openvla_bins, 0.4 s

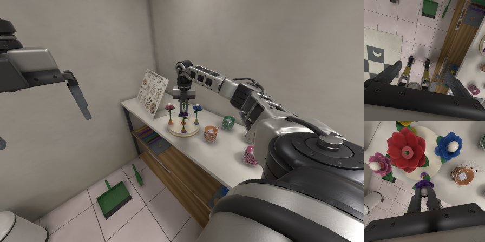R 11 -60 652, 0 82 57, 100 2 -4, 16. L -247 8 223, 0 82 57, 71 -41 58, 110. Base. Head -45 35. Camera 505, 0 -82 -57

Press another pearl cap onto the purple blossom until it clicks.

127 131 129 126 127 129 1 128 128 128 128 128 128 255 128 128 128 128 128
